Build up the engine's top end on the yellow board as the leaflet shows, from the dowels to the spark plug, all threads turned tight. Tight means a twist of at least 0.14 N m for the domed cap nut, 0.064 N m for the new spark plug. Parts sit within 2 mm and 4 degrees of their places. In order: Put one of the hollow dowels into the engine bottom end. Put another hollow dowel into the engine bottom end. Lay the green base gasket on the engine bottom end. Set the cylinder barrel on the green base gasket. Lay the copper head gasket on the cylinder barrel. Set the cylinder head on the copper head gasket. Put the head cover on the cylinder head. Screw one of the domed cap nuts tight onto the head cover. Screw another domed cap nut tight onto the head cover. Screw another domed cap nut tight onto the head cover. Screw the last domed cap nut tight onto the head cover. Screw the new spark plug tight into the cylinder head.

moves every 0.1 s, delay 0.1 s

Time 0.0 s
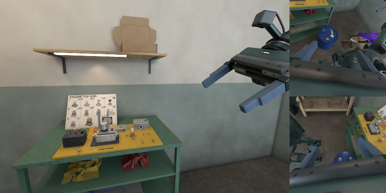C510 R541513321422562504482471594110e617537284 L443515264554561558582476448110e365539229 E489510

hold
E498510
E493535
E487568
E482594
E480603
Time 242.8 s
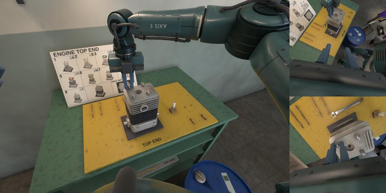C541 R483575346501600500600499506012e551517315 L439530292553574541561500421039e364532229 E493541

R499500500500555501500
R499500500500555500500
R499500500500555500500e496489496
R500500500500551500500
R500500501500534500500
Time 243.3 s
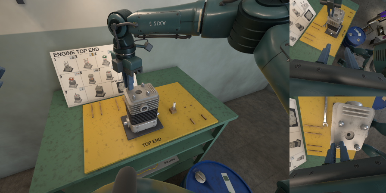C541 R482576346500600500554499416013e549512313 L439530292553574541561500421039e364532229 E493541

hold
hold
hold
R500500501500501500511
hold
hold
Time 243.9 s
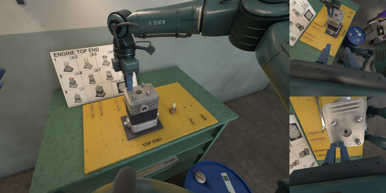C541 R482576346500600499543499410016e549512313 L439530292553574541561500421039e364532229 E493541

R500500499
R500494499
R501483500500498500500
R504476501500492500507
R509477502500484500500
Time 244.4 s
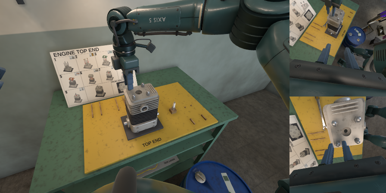C541 R483573346501600499544499410024e549510312 L439530292553574541561500421039e364532229 E493541

R517483505500477500500
R525488508500471500500
R534494510500466500500
R542502512500461500500
R546511513500456500500
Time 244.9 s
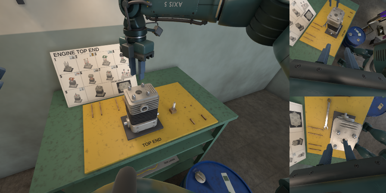C541 R493564349500600500578500437031e558509312 L439530292553574541561500421039e364532229 E493541

R546517513500454500500
R545522513500453499500
R543527513500452499500
R540531512500452500500
R537535511500452500500e525519496
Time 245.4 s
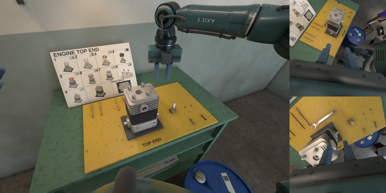C541 R517574356500600500599500515031e577518312 L439530292553574541561500421039e364532229 E493541

R533537509501454500500
R527538507501457500500
R520537506500461500500
R514535504500465499500
R508529503500471499500
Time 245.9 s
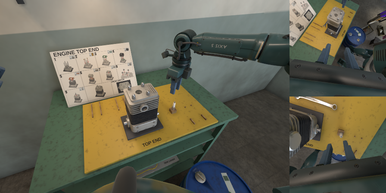C541 R532593361499600500558500582031e588529311 L439530292553574541561500421039e364532229 E493541

R505524502500477500500
R503519501500483500500
R501514500501488500500
R500508500500493500500
R500503500500497500500
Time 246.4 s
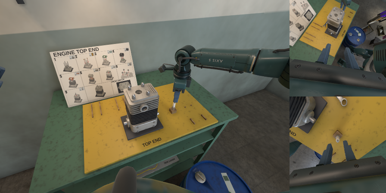C541 R535605362500600500522500597031e589535311 L439530292553574541561500421039e364532229 E493541

R500500500
hold
hold
R500511501499500500497
R499523501
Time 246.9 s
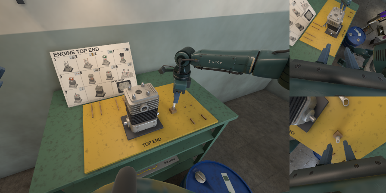C541 R535605362500600500520500598031e589536311 L439530292553574541561500421039e364532229 E493541

R499528500
R500525500
R500520500
R500514500
R500508500
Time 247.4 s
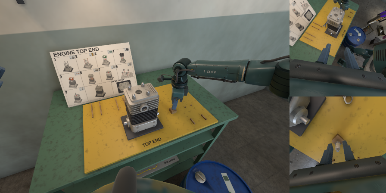C541 R535617362500600499520501598028e587541312 L439530292553574541561500421039e364532229 E493541

hold
hold
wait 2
R499500501500500500480
hold
hold
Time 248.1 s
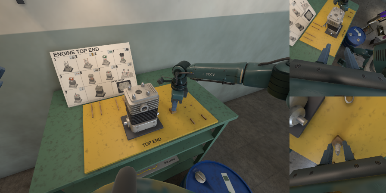C541 R535619362500600499520501598024e587542312 L439530292553574541561500421039e364532229 E493541

hold
R501499500
R501493500
R500487500
R500484500500497500500e500489500
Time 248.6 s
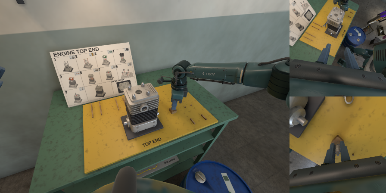C541 R535619362500600499519501598015e587542312 L439530292553574541561500421039e364532229 E493541

R500484500500493500500
R499481500500487500500
R498477499500482500500
R496471498500476500500
R494466497500470500500
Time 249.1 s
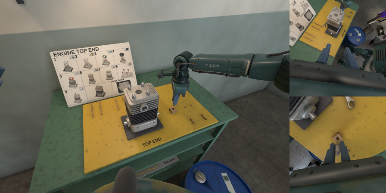C541 R535609362500600499502501600015e588537312 L439529292553574541561500421039e364532229 E493541

R491460496499464500500
R487456494499460500500
R482453492500457500500
R478454490500455500500
R473456488500454500500
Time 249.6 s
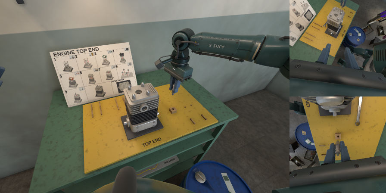C541 R529587359500600499440501580015e586529311 L439530292553574541561500421039e364532229 E493541

R468460486500454500500e480482504
R464464484499454500500e477483504
R462469482499454500500e473485505
R460476481500455501500
R459484482500458501500
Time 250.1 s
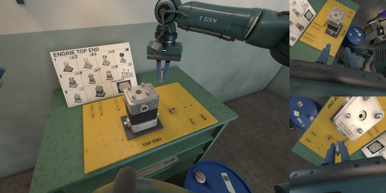C541 R510566350500600499400500500015e573519314 L439530292553574541561500421039e364532229 E493541

R463494483500463500500
R468503486500468500500
R477511490500473500500
R485514494500479500500
R492513497500485501500
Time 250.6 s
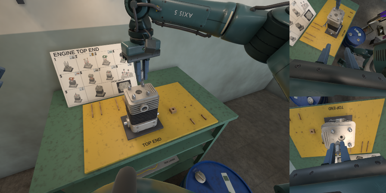C541 R494565343501600499415500447015e563520316 L439530292553574541561500421039e364532229 E493541

R496510498500490501500
R499505499500495500500
hold
hold
R500506500
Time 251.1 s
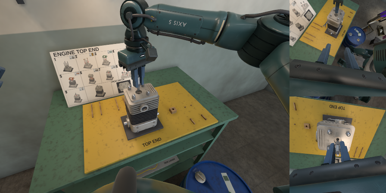C541 R492569342500600499425499433015e562522317 L439530292553574541561500421039e364532229 E493541

R500510500
R500511500
R500508500
R500506500
R500506500
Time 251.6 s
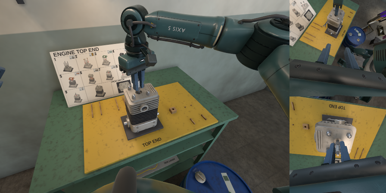C541 R492573342500600499425499434015e562524317 L439530292553574541561500421039e364532229 E493541

R500506500
R500506500501504500500
R500504500501522500500e501496499
R499502500500543500500e501493498
R499502500500554500500
